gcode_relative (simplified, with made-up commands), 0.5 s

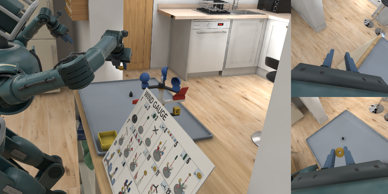R 496 -43 1043, 31 59 -74, 88 -47 0, 27. L 311 448 1048, 55 38 -74, 57 -82 0, 35. Base. Camera 193 -1227 1450, 31 86 -41, 95 -32 4

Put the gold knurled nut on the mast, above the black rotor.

T1 G91 G1 X52.2 Y-106.5 Z35.9 A0.0 B-0.3 C-9.6 S0.7
